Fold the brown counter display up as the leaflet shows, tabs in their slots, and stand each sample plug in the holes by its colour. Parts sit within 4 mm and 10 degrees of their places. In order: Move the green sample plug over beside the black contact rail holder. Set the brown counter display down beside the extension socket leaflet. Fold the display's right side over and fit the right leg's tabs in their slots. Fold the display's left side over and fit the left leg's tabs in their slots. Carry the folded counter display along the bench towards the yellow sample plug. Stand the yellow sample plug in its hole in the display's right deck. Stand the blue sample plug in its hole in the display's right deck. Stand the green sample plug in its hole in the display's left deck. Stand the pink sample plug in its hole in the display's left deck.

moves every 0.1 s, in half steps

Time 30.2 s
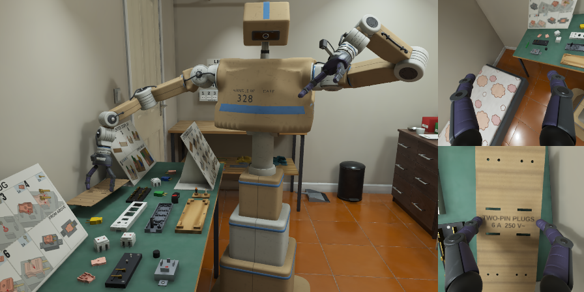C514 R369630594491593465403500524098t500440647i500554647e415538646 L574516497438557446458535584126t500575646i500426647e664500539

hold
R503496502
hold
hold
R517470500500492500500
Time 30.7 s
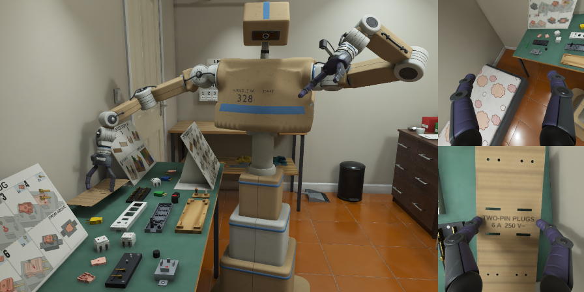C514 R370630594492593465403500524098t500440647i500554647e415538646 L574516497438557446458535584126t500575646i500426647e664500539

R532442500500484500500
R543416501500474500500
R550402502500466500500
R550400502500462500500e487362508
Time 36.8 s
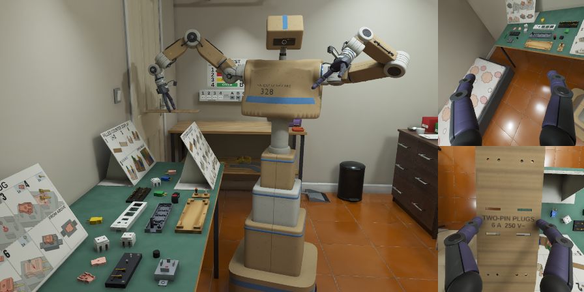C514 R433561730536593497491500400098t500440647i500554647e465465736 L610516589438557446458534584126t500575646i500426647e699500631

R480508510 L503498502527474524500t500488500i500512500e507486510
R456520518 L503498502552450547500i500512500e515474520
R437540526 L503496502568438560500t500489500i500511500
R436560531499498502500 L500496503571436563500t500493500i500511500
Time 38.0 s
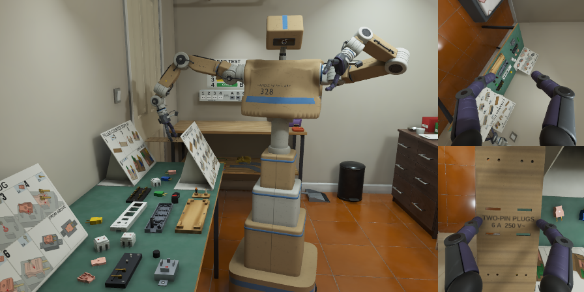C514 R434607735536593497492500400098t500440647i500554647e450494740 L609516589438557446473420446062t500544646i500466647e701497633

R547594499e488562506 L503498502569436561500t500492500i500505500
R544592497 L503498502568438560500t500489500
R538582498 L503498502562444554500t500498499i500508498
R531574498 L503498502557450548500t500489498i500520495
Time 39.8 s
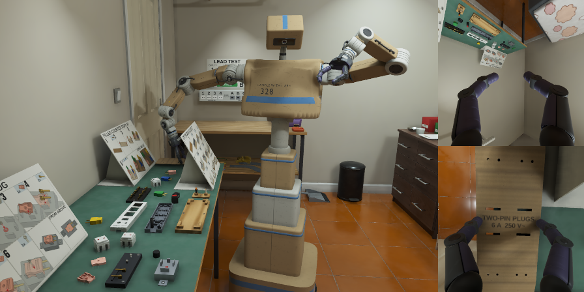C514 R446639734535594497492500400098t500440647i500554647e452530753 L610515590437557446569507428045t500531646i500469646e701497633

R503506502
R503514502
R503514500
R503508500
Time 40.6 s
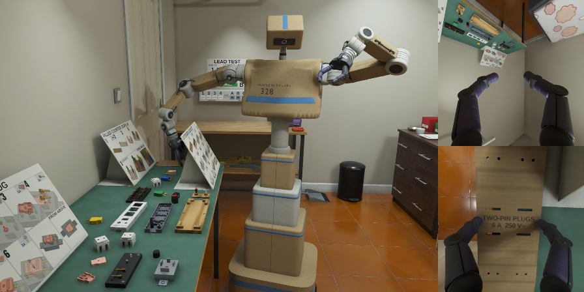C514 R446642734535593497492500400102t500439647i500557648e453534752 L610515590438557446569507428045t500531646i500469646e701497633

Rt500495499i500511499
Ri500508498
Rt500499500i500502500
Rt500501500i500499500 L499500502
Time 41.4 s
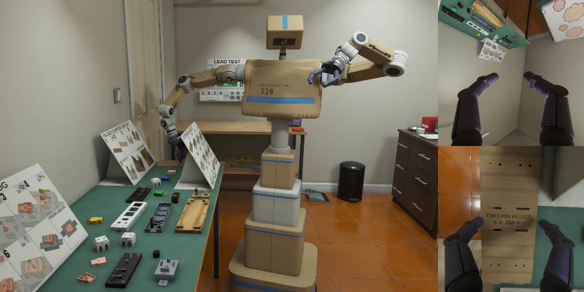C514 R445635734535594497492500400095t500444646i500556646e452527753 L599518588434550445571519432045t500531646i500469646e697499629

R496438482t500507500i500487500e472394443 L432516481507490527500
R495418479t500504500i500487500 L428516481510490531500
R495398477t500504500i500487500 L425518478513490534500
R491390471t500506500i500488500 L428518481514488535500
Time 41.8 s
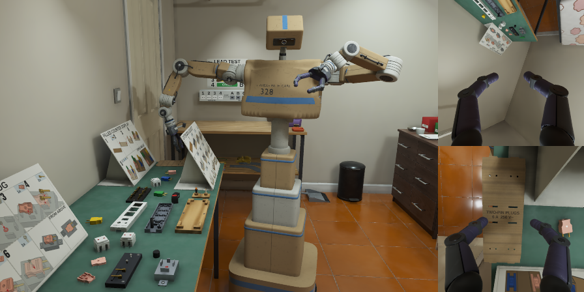C514 R443618729535594498492501400074t500451646i500541646e448504741 L583522583428541443570539440045t500531646i500469646e687505622

R493390468498500499500t500508500i500488500 L433516487516488533500e457536474
R494392467498500496500t500509500i500488500 L441514493517490534500e464538484
R495396462498502496500t500508500i500488500 L451512497518490533500
R501398461497504493500t500511500i500488500 L457516501520488531500
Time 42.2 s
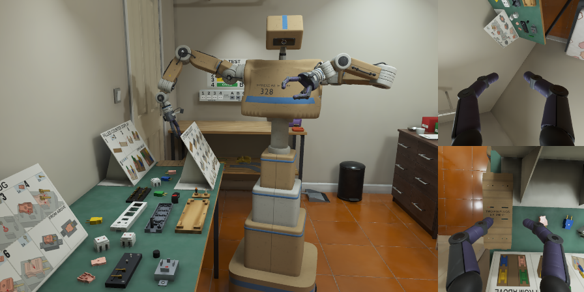C514 R442596721536593496491500400050t500461646i500528646e452486737 L570526581425531442562562452045t500531646i500469646e679513617

R502394455499506492500t500512500i500488500 L459508505520486531500
R508398454498506489500t500512500i500495500e526448484 L463514511520486531500
R510400451496508488500t500512500i500495500e526454484 L468512514521488529500
R517402446496508488500t500512500i500497500e524460490 L473512520522488531500
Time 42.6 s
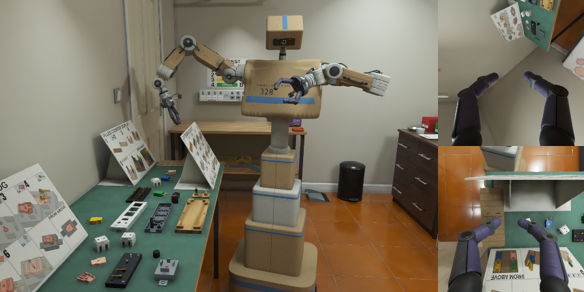C514 R443576711542590493486499401027t500476646i500519647e458474736 L562528583424524439551580469045t500531646i500469646e672520615

R525406444498508486500t500501500i500494499 L478510524524486529500
R536414439496510485500t500499500i500499500 L481510526523486526500
R546424435494512484500t500502499i500497499 L483510527523486526500
R562442434496512482500t500509498i500492497 L485508531523484526500
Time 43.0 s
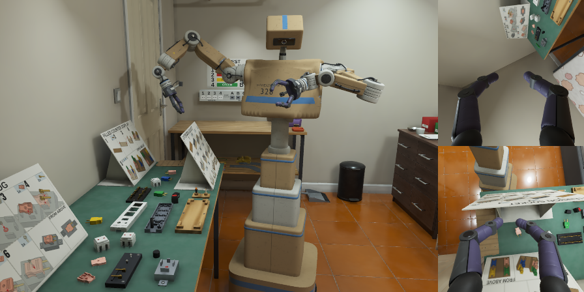C514 R451559698550586488478499402020t500479646i500516646e463467737 L558531587427521435537592488045t500531646i500469646e666528615

R574464435496512482500t500513497i500486495 L488508533524484525500
R585486435496512482500t500499501i500502501 L489510536524484525500
R591506442496512482500t500497502i500507503e479534522 L489510536525484523500
R593524448496510485500e473544517 L491508537525484523500e432566520
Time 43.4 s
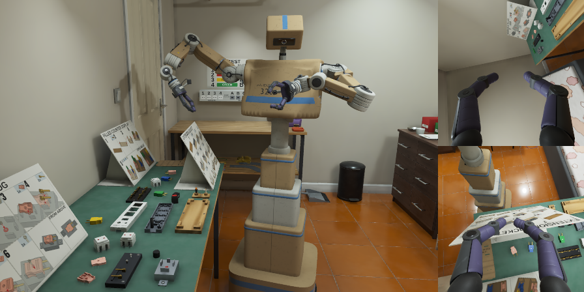C514 R468558685559579482470500405015t500483646i500514646e461471742 L555534594431521431520597509045t500531646i500469646e657536616

R592536453495510487500e469554512 L492506536525482523500e419588538
R593546456495512487500e464564506 L492506536527480521500e413600556
R591550462495512487500i500501500e463566496 L493506534528480520500e424584559
R592554464495510487500 L494506533526480519500e435552550
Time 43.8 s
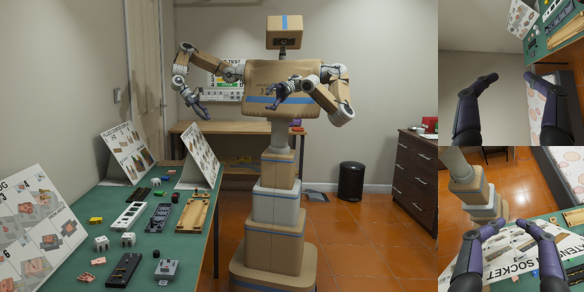C514 R487567676565572476464501407018t500482646i500516647e455482743 L553536601437525426503595530045t500531646i500469646e641555627

R590552463495510487500 L492504529526480519500
R588548462495512487500 L489504526524480517500
R587544461496512485500e476572465 L487506525524480517500
R575530463496512488500 L489504519522482513500
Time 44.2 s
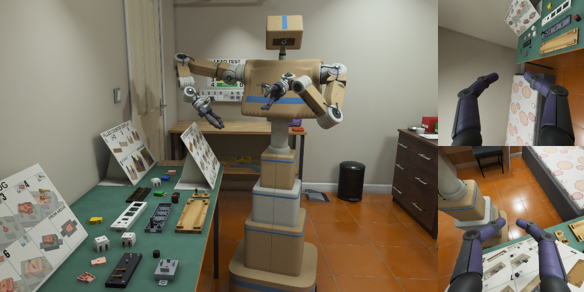C514 R505577667570565470458504409018t500482646i500517647e449497738 L550538606444531423486588546045t500531646i500469646e630559633

R561518470497510490500 L492502514517486510500
R537508482497506493500
L502498504
hold
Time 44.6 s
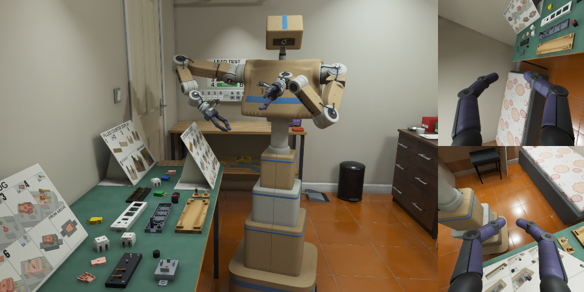C514 R511579664571562467455505411018t500482646i500517647e448500731 L549539607447534422481584550045t500531646i500469646e626559635

hold
hold
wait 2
L502498501502500501500
hold
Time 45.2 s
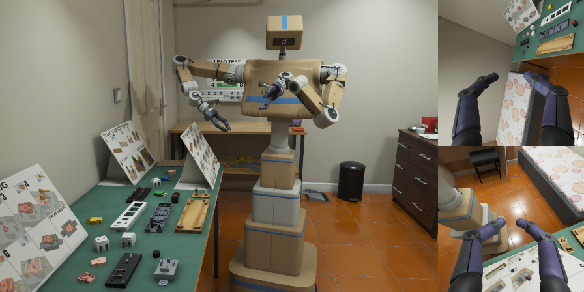C514 R511579664571562467455504411018t500482646i500517647e448500732 L549539607447534423481584550045t500531646i500469646e626559635

R502498501
hold
hold
B496500499
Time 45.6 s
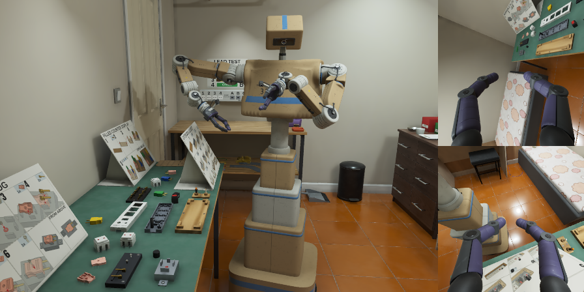C514 R511579664571562467455504411018t500482646i500517647e448500732 L549539607447535423481584551045t500531646i500469646e626559635

B487500497
B473500495
B461501492
B449501490
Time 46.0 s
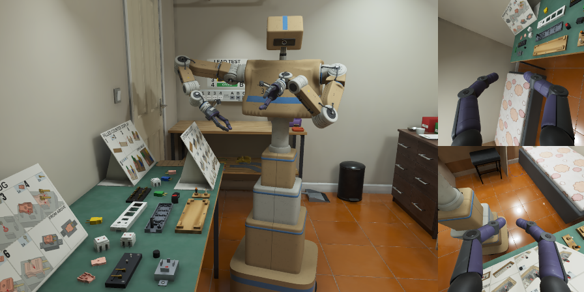C514 R513579674571562466454505412018t500482646i500517647e451500744 L550539616446535424482584551045t500531646i500469646e628560645

B441501488
L504498498 B435501487
B433501487
B435501487
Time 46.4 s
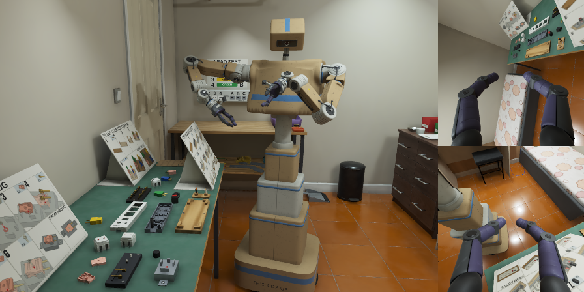C514 R521579701570562463450504413018t500482646i500517647e461500772 L556539643443535425484584551045t500531646i500469646e635559667

B441501488
B447501489
B457501491
R503498500 B470501494
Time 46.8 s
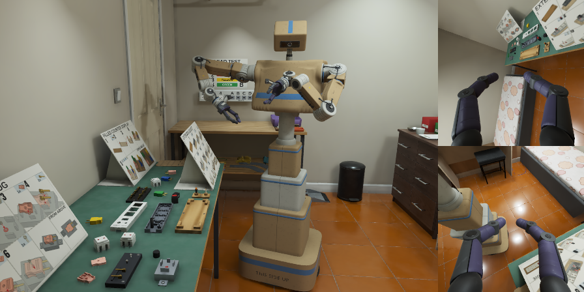C514 R528579725568562461448504415018t500482646i500517647e470500796 L561539665441534427485584552045t500531646i500469646e641559686

B482500497
B494498498
L501500496500500500500 B500493495
B500486490
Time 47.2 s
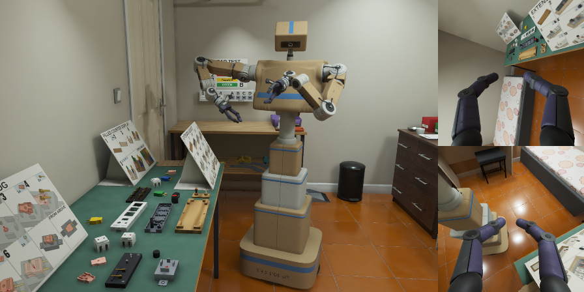C514 R529579729568562460447504416018t500482646i500517647e472500802 L561539669440534428486584552045t500531646i500469646e641559690

L499496504 B499477485
B498470479
B497463474
B497456470
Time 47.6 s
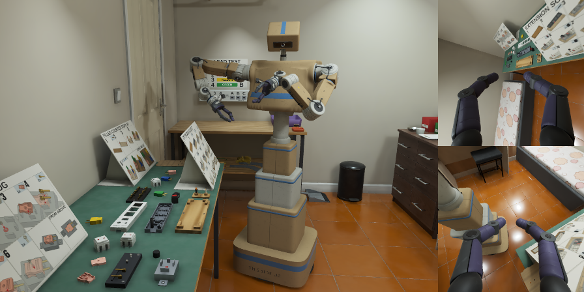C514 R516579740565562456442504419018t500482646i500517647e463500817 L545539678436534432489584553045t500531646i500469646e625559695

B496451467
B495446463
B495443461
B495440459
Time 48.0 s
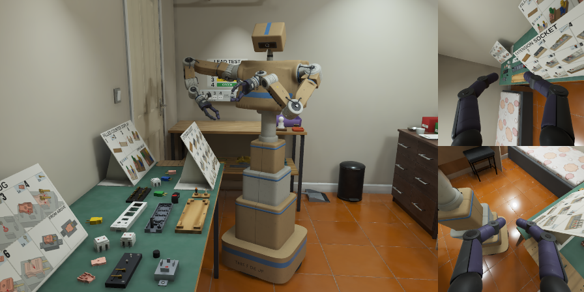C514 R494579761561562450434504425018t500482646i500517647e450500842 L516539696429534438494584554045t500531646i500469646e598559704

B494438457
B494437456
B494436456
B494438458
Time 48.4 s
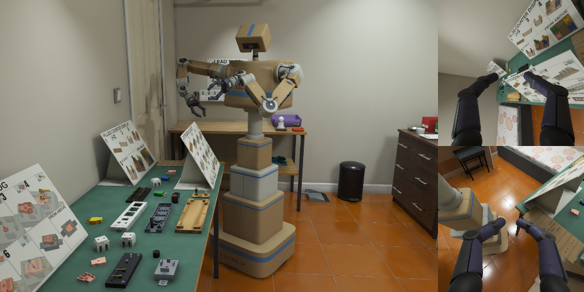C514 R471579788554562443425504434018t500482646i500517647e437500875 L485539722422534448501584554045t500531646i500469646e567559719

B494441460
B495445462
B496449465
B496455469
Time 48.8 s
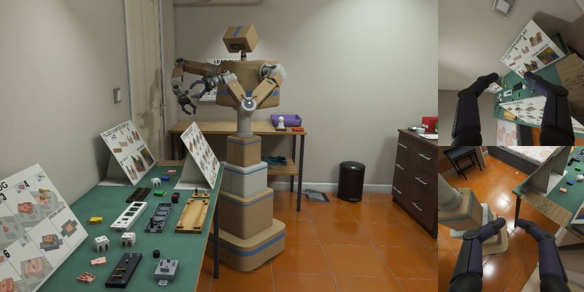C514 R455579813548562437419504442018t500482646i500517647e429500905 L462539745417534456506584553045t500531646i500469646e542559736

B497461473
B497468478
B498475483
B499482488
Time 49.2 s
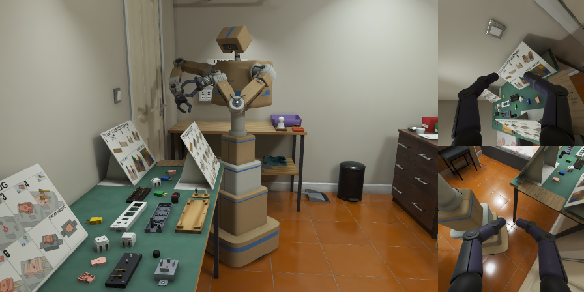C514 R444579833543562434414504449018t500482646i500517647e426500923 L446539765414534462511584553045t500531646i500469646e527559747

B500491494
hold
hold
hold
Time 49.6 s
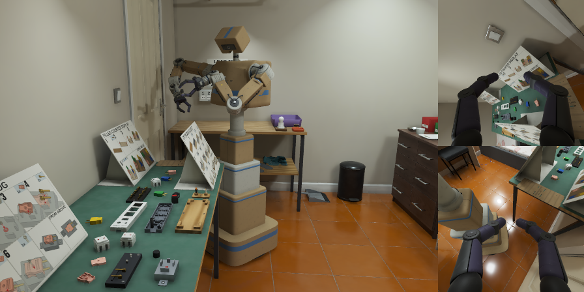C514 R443579835542562433414504449018t500482646i500517647e426500926 L444539767414534463511584553045t500531646i500469646e525559749

hold
hold
hold
hold
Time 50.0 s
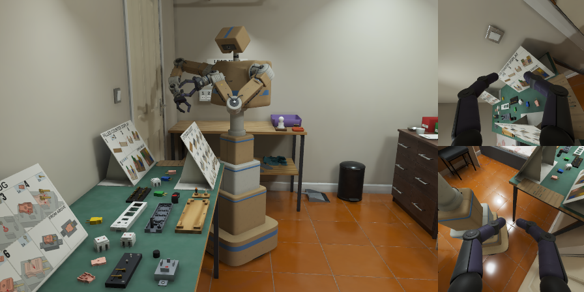C514 R443579836542562433414504449018t500482646i500517647e426500927 L444539767413534463511584553045t500531646i500469646e525559749

hold
R503500500 L503500500
R502508501e500514500 L503508500e500504490
R502518501e500528503 L504520501e499514484
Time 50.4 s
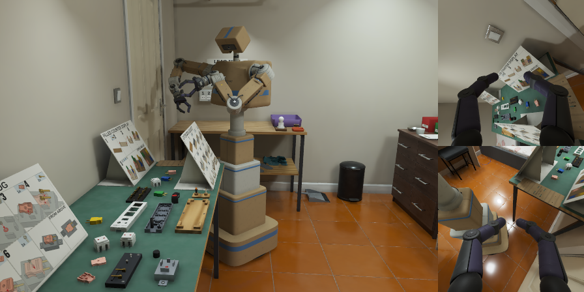C514 R443580836542562433414504449018t500482646i500517647e426501926 L444540767413534463511584553045t500531646i500469646e525559748

R504530501e500540503 L504532501e499526484
R506540499e498544499 L503540500e500530483
R503550500e495548494 L504550498e503532478
R503550500e495548494 L504550498e504534481
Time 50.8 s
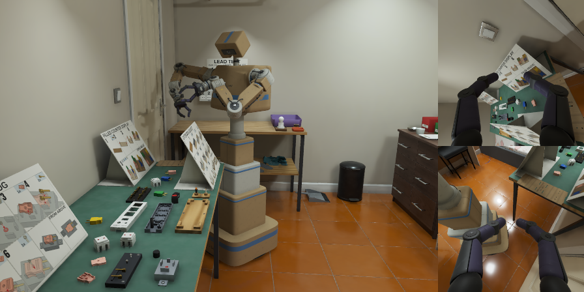C514 R443589836542562433414504449018t500482646i500517647e426510927 L444549767414534463511584553045t500531646i500469646e525566745

R503542500e497544498 L503542500e500534490
R503536500e500542500 L504536501e497536493
R504538501e500544500 L504538501e496540495
R504542501e498546499 L503542500e497540493
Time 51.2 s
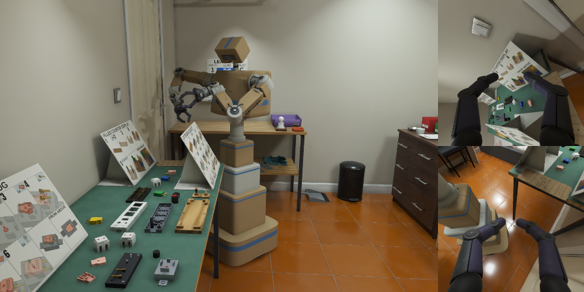C514 R443597836542562433414504449018t500482646i500517647e426519927 L444557767414534463511584553045t500531646i500469646e525573743

R503542500e498546499 L503542500e498542496
R503538500e498544499 L503538500e498540496
R503540500e498544499 L504540501e498540496
R502540501e498544499 L503540500e497538493
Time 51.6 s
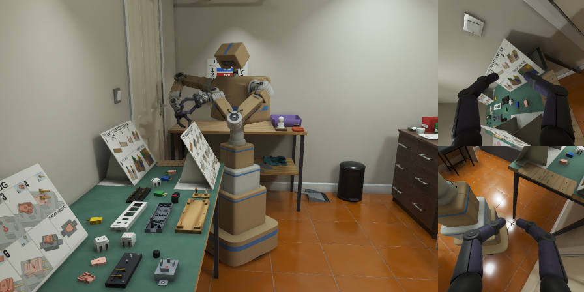C514 R443607836542562433414504449018t500482646i500517647e426529927 L444567767413534463511584553045t500531646i500469646e525582742

R502542501e498546499 L503544500e497540493
R504542501e498548499 L503544500e497542493
R503540500e500548500 L503542500e496542495
R503540500e500546500 L503540500e496542495
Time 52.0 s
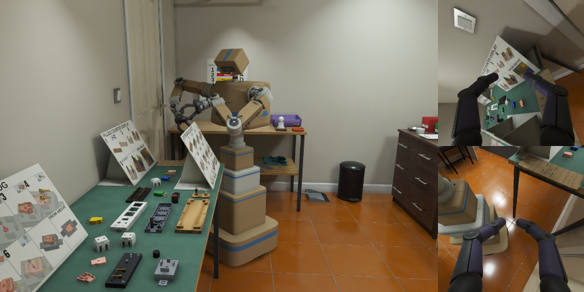C514 R443617836542562433414504449018t500482646i500517647e426539927 L444577767413534463511584553045t500531646i500469646e525591741

R502540501e499548502 L504540501e495542497
R502534501e502546504 L504534501e496542499
R503524500e503542507 L503524500e493536503
R504512501e502524504 L503510500e494520498
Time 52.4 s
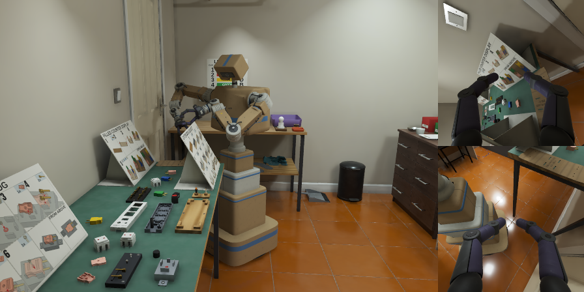C514 R443624836542562433414504449018t500482646i500517647e426549929 L444584767413534464511584553045t500531646i500469646e524599740

hold
hold
hold
hold
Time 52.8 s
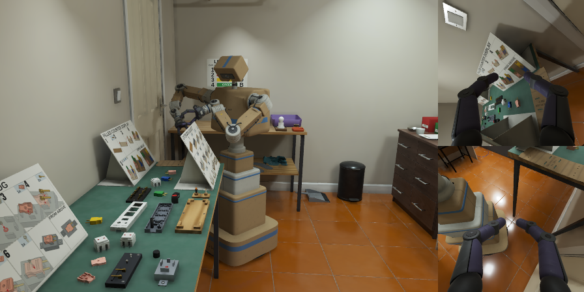C514 R443625836542562433414504449018t500482646i500517647e427549929 L444584767413534464511584553045t500531646i500469646e523600740

hold
R518518503500502500500 L498514489506492502500
R531536505497506500500 L492530480513484502500
R529534508496516499500 L487542474518478503500
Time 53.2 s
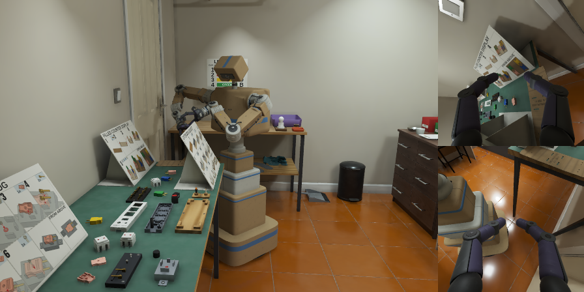C514 R446630836540561431412504452018t500482646i500517647e426552929 L443589764416536459506581558045t500531646i500469646e523599738

R522520511491526499500 L484546471519476504500
R519512508490532497500e599638588 L482554467520474502500
R520510502488534496500e607628564 L482564463522472503500
R512512504490536493500e601592545 L488572455524470505500
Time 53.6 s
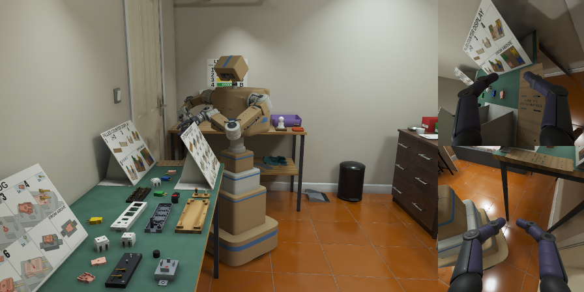C514 R449633837524554419404503473018t500482646i500517647e444575944 L439602757424540449491571569045t500531646i500469646e523595736

R509510494487534491500e584566528 L499572453524472505500
R504512491487534491500e574554516 L508568454524472505500
R502512487486534488500 L518562454524472505500
R498512479485532487500 L525556454523472506500
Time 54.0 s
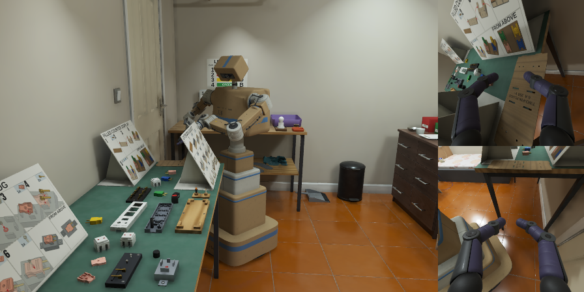C514 R449636835507545411401510497018t500482646i500517647e460588948 L440616747434547442474558577045t500531646i500469646e525595733

R493514473484532484500 L531554453523472509500
R487514464484530481500 L534550456523472509500
R482514456484528481500 L535544458523472509500
R478512448482526480500 L534538463525472510500
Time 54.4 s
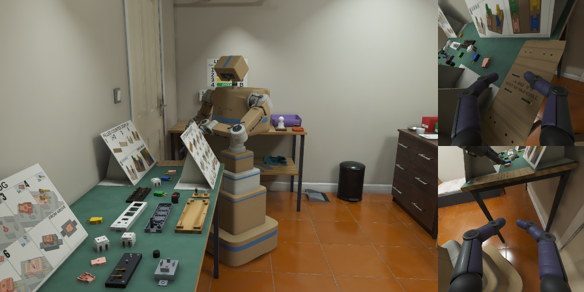C514 R446639828495535407403522514018t500482646i500517647e471601943 L446626739442552438457545578045t500531646i500469646e531599730

R474514440482526477500 L534532463525472510500
R467514430481522474500 L533528464525472510500
R461512423483520473500 L529524466524472512500
R456512417481516472500 L524522470524474512500
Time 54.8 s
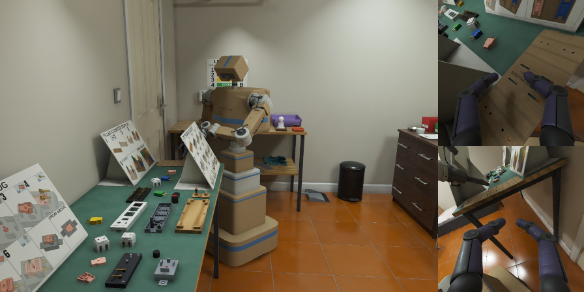C514 R437642811484523404414544525018t500482646i500517647e475616930 L453633731451560437436525573045t500531646i500469646e537603729

R453512410481514472500 L520518475524474512500
R452510409481510472500 L517514480524474512500
R450508408484508471500 L512512484525474510500
R448508407482504470500 L507510490523476509500
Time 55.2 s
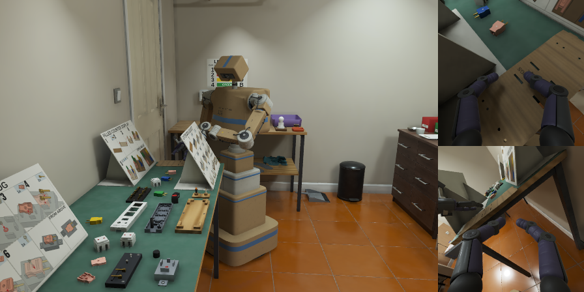C514 R428644794481514403425562523018t500482646i500517647e471627909 L456636727457567440424509564045t500531646i500469646e541608731

R448508407483500468500 L505508493519480508500
R451506411483496468500 L504510498511486505500
R454504413483492468500 L503518500
R463502432485490472500 L502522501
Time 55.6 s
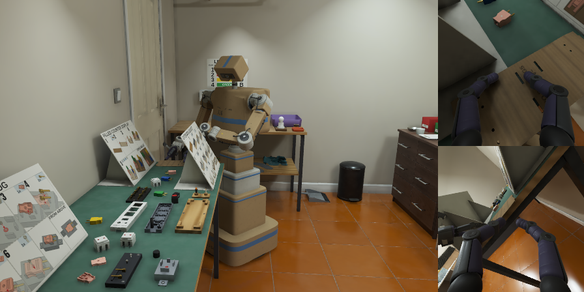C514 R417646773487504401443581510018t500482646i500517647e460628888 L456640726460571442417500556045t500531646i500469646e541610734

R474502450489490477500 L502518501
R485500470493492485500 L502510501
R494498488497496493500
Lt500501501
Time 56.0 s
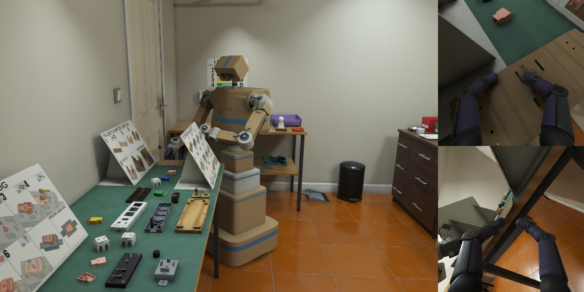C514 R414646767492500400450587504018t500482646i500517647e453625878 L456641726460570441418500557045t500531645i500469646e541610733

R502498501 Li500501501
Lt500502501
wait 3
R500496503
Lt500503501
hold
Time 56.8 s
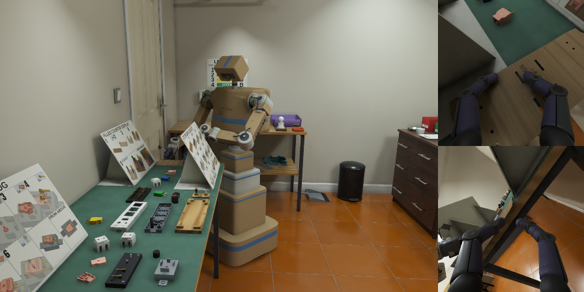C514 R413646767492500400450587504018t500482646i500517647e453625878 L456641726460570441418500557045t500531646i500469646e541610733

hold
R498496479500498500500
R496494458
R495494445500496500500 L503506500
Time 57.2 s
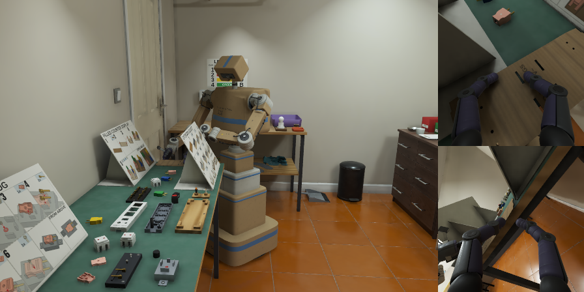C514 R413646762493500400450587503018t500482646i500517647e451624873 L456641726460570441418500557045t500531646i500469646e541610733

R496496450t500505500i500495500 Lt500503500
R497494456 Lt500503500i500500501
R499494463t500505500i500495500
R501492478t500505500i500495500 Lt500503501
